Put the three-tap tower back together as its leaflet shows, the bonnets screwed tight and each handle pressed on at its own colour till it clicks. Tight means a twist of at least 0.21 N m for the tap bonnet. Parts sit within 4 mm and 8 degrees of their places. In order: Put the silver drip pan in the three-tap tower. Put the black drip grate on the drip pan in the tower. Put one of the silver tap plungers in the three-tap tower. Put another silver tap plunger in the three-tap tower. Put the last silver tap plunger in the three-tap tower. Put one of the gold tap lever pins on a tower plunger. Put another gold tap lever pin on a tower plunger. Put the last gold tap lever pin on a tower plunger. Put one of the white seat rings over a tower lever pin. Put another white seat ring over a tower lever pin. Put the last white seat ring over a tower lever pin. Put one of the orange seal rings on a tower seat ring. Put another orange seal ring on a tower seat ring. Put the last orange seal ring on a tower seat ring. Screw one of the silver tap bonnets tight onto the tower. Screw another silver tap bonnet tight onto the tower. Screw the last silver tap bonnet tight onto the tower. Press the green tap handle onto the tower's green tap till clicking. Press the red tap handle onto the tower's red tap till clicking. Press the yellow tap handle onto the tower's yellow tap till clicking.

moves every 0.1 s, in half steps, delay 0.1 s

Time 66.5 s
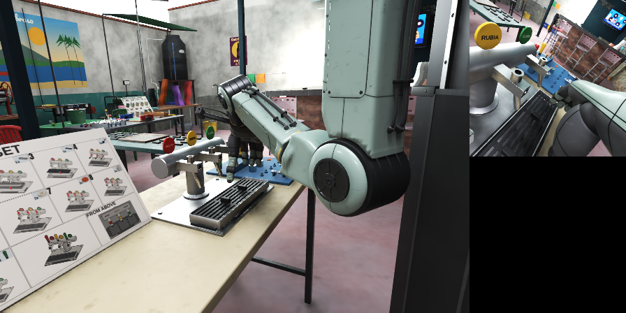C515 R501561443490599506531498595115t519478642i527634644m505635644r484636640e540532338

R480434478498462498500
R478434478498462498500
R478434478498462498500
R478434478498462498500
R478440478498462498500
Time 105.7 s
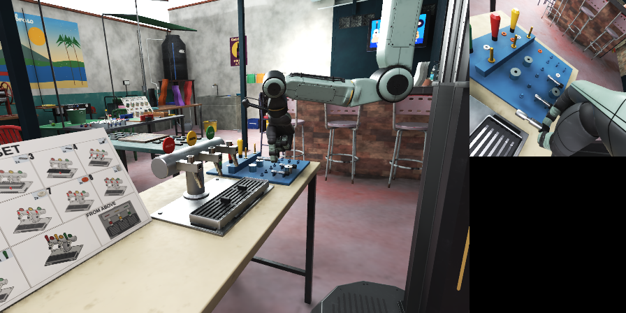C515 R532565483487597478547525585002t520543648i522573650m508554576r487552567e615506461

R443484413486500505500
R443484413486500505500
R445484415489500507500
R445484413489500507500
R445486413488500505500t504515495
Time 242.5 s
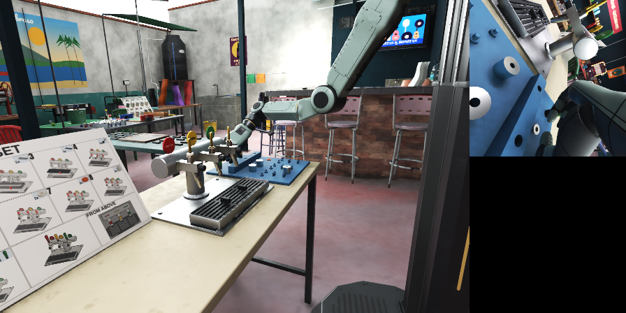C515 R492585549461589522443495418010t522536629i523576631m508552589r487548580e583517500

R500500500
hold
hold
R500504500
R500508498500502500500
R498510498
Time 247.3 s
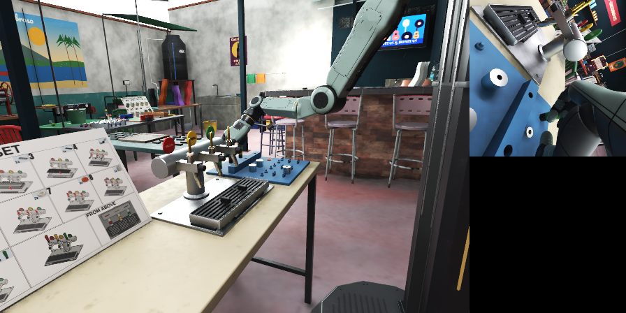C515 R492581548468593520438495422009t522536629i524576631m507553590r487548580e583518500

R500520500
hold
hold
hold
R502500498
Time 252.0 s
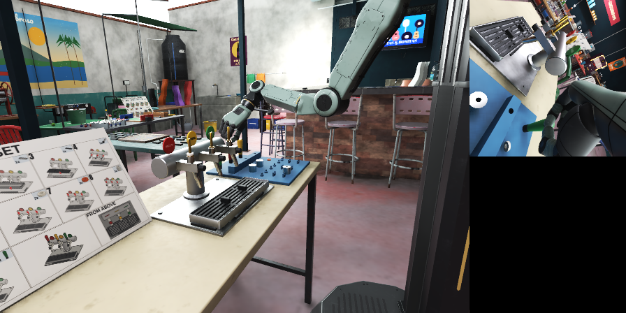C515 R492563543468593521438496422000t522547629i525563632m508553590r487549580e584520496

Rt499471519i495537519
Rt495451517i495552513
Rt499453508i498544502
hold
Rt501487498
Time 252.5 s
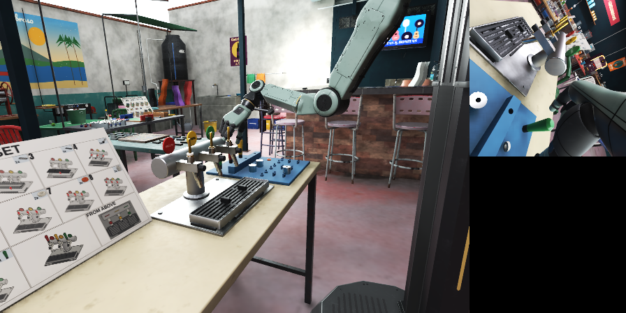C515 R493562543468593520438496422073t520495649i519622649m508553590r487549580e584520496

Rt499495499
hold
R500500500500502500500t500504501i500497501
R500500500500504500500t500504501i500495501
R500500500500506500500t500506501
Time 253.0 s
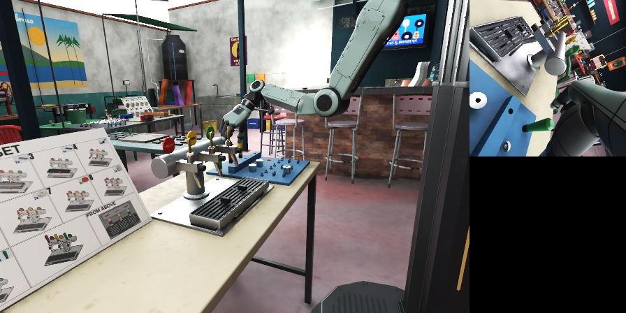C515 R493562543468593521437496422079t520490648i520623649m508553590r487549580e584520496

Rt500506500i500496500
R500502500500504498500i500494500
R500502500500506498500t500504500i500494501
R500500500500506500500t500505500i500494500
R502498500500506500500t500505500i500495500
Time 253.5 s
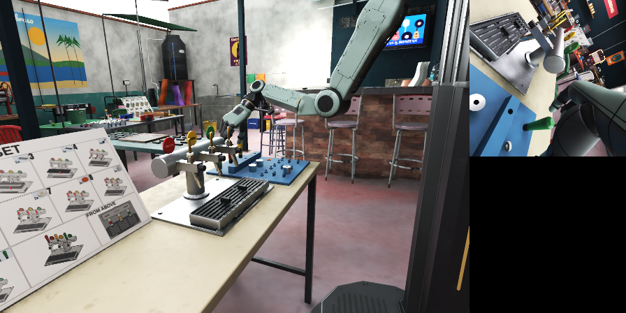C515 R493563543470593522433496426066t520498649i520614650m508553590r487549580e585520495

R500500500500508500500t500504500i500496500
R500500500498508500500t499504500i499495500
R500500500498508498500t499504500i499495500
R500500500500508498500t500504500i500496500
R500500500500508500500t500504500i500495500
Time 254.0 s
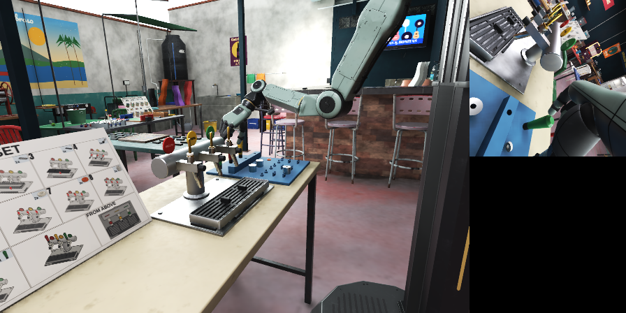C515 R493563543473593523428496431055t519505649i519605650m508553590r487549580e586521493

R500500500500510500500t500504500i500495500
R502502500498510498500t500504500i500495500
R500502498498510498500t500504500i500495500
R500500500500510500500t500504500i500495500
R500500500500510500500t500504500i500495500
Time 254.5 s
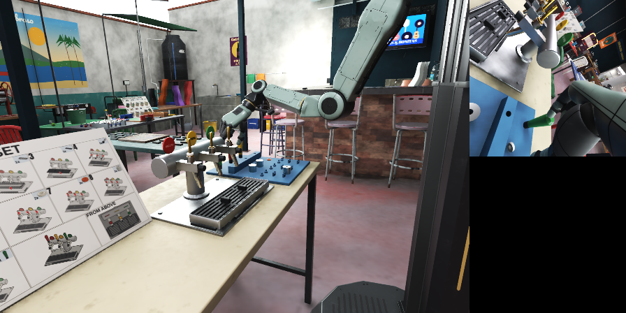C515 R493563543476594525422496438045t519511649i519597650m508553590r487549580e587522491

R500500500500510500500t500504500i500495500
R500500500500510498500t500504500i500495500
R500500498498510498500t500504500i500495500
R500500500498510500500t500504500i500495500
R500500500500512500500t500504500i500495500
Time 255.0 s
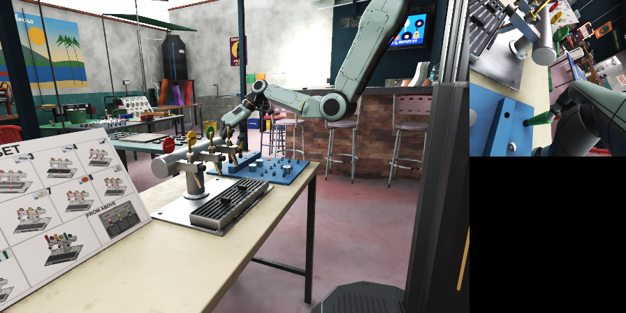C515 R493563543479594526416496446035t519517649i519590650m508553590r487549580e588523489

R500500500498518498500t500504500i500495500
R500500500498524496500t500504500i500495500
R500502500498530496500t500505500i501494500
R500502500496536496500t500505500i501494500
R500502500496538496500t500505500i501494500
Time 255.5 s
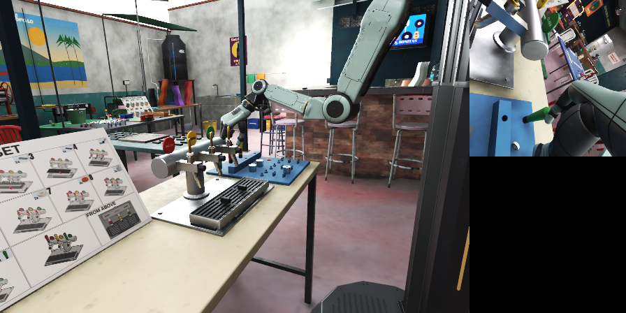C515 R494564543488595527406498466024t519524649i520582650m508553590r487549580e590524486

R500500502498538496500t500505500i500495500
R500502502498536496500t500505500i500495500
R500502502498536496500t500505500i500495500
R500502502496536496500t500505500i501494500
R500502502496536498500t500506500i501494500
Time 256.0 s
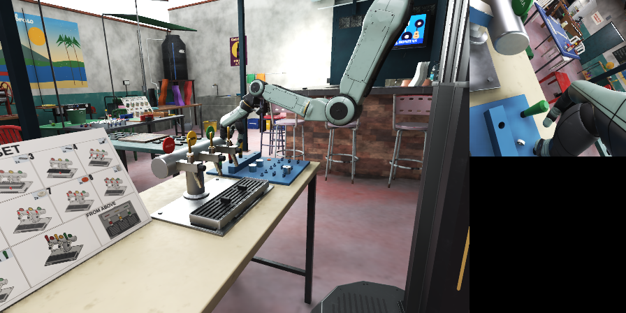C515 R494564544501597526400501501013t520531649i521573650m508553590r487549580e590526482

R500500502496538500500t500506500i501494500
R502502502496538500500t500505500i501494500
R500502502496536500500t500505500i501494500
R500502502496536500500t500506500
R500500502494536501500t500506500
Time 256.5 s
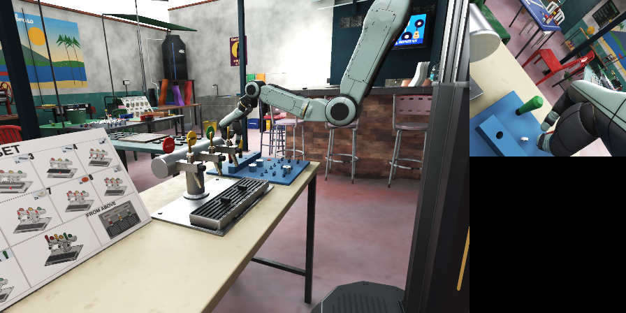C515 R495565544509598519407502536000t520539649i522564651m508553590r487549580e589526480

R502502504494536501500t500506500
R502502504496538502500t500506500i500499500
R502502502496538502500t500506500
R502502502494536501500t500503499i500497499m500500499
R502502502494536501500t500504498m500500498r500500498
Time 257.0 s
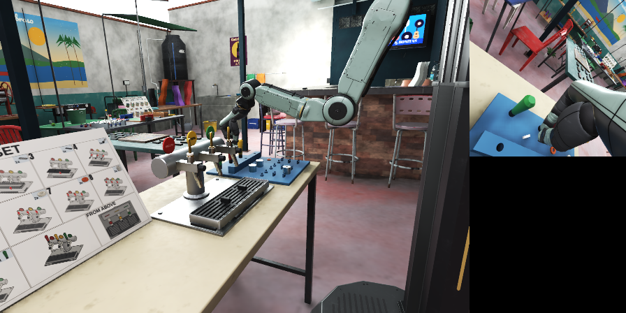C515 R495565544512599510425503566000t520547650i523563651m508553590r487549580e587525479

R502502504494536501500t500503499i500499500r500500499
R502502504494536501500t500505499i500498500r500500498
R502502504496538500500t500506499i500497499m500500498r500500498
R502502502496538502500m500500497r500500497
R502500502496536502500t500504499i500498500
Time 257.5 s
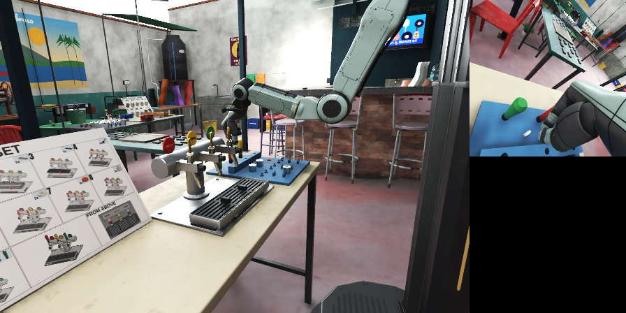C515 R496566545513599499453506588000t519547649i522562650m508553587r487549577e582523480

R504502504496536502500t500503499i500499500m499500500r500500501
R504502504498536504500t501504498i501498499m500500502
R502502502499536506500t501505498i501496498m500499500r500501500
R504502502498536504500i501495499m500500498r500501498
R504502502498536504500t500504499m500500497r500500497
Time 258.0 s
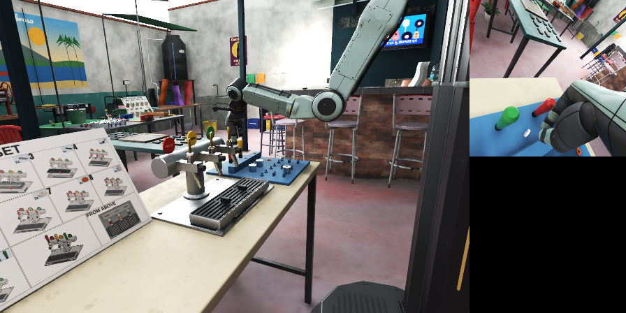C515 R497567545507600493486508599000t519548648i523563650m508552586r487549577e578521481

R504502502498538504500m500500497
R504502502499538506500m500500498r500500498
R504502502499536506500i500496499
R504502502496536504500
R504500502496536504500
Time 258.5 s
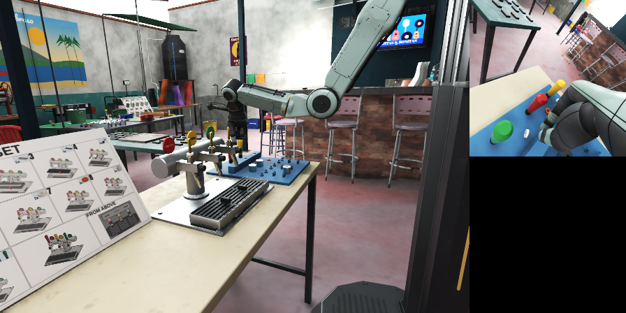C515 R498567546498600491521510597000t519548649i522563650m508552583r487549573e574519482

R504502502498536504500t501504499i501497499
R504506502498534504500t501503498i501498499
R502508502498530504500m500500501r500500501
R504516502498524502500t500502499i500501500m500500502r500500502
R502526500498516502500t500505499i500501500m500500503
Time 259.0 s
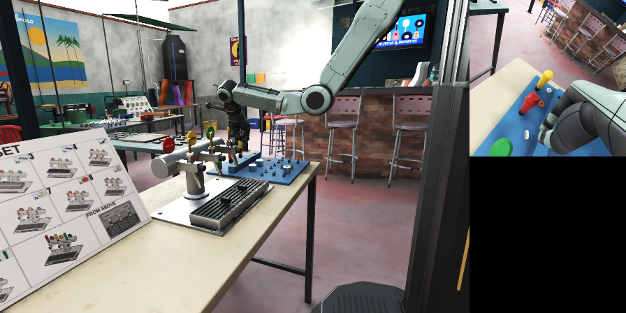C515 R498569546490599491550513586000t519545649i523560650m508552583r487549574e569517485

R500534500i500501500m500500501
R500536500500502500500t500505498
R500530500t500504498i500502500
R500520500m500500501r500500501
Rt500505499i500501500m501500500r500499500
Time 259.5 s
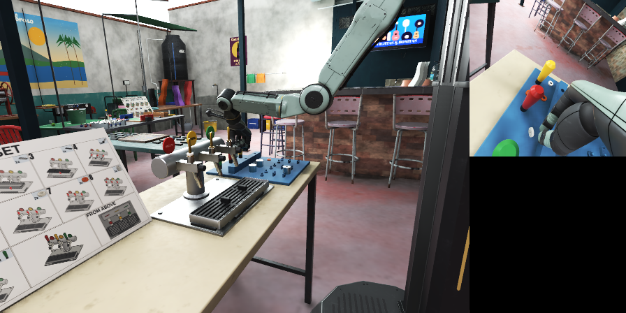C515 R499577546490599490555514583000t519545648i524560650m508552585r486549575e568516485

Rt500505499m500500499r500500499
Rm500500498r500500498
Rt500504498i500502500
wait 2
R500508502
R500514502m500500499
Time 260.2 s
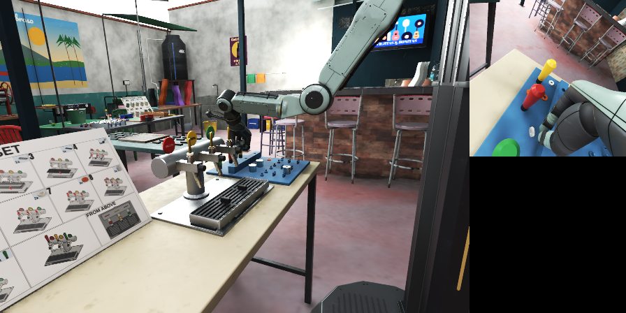C515 R499578546489599491554514583000t519545648i524559650m508552583r486549574e569516485

R500518502
R500520502
R498516500
R494510499
R490506499
